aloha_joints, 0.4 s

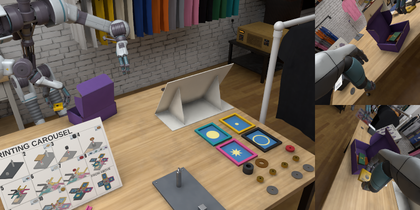R joints 102 66 -100 123 71 -42 3, 595 -197 138, 11 -7 -99, 55 84 0, 44, tips 22 24 153, 30 88 155, 6 90 154. L joints 36 60 -19 126 59 -66 7, 599 277 167, 13 1 -99, -82 57 -10, 85, tips 22 -6 154, 30 -111 154, 6 -111 154. Torso joints 523. Base. Camera 1875 -805 907, -58 62 -52, 75 66 -4
[0.629, 1.052, -0.334, 2.199, 1.024, -1.155, 0.123, 0.71, 0.022, -0.006, 0.154, 0.030, -0.111, 0.154, 0.006, -0.111, 0.154, 1.782, 1.156, -1.745, 2.140, 1.247, -0.736, 0.049, 0.37, 0.022, 0.024, 0.153, 0.030, 0.088, 0.155, 0.006, 0.090, 0.154, 0.523, 0.000, 0.000, 0.000]

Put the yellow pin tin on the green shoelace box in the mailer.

[0.631, 1.053, -0.331, 2.201, 1.026, -1.155, 0.124, 0.71, 0.022, -0.006, 0.154, 0.030, -0.111, 0.154, 0.006, -0.110, 0.154, 1.793, 0.966, -1.765, 2.071, 1.322, -0.715, -0.060, 0.25, 0.022, 0.034, 0.152, 0.030, 0.082, 0.153, 0.006, 0.086, 0.153, 0.522, 0.000, 0.000, 0.000]
